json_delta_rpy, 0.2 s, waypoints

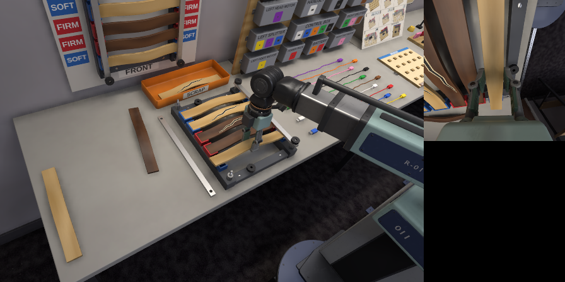R 239 -504 842, 5 13 -99, -1 99 13, 35. Base. Camera 726 -148 1517, -43 -47 -77, -84 53 14

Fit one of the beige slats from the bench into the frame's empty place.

{"arm": {"position": {"x": -0.8, "y": 0.6, "z": -4.0}, "rotation": {"roll": -5.6, "pitch": -0.7, "yaw": 0.0}, "grip": 0.01}, "base": {"forward": -0.1, "left": 0.0, "turn_left": 0.0}}
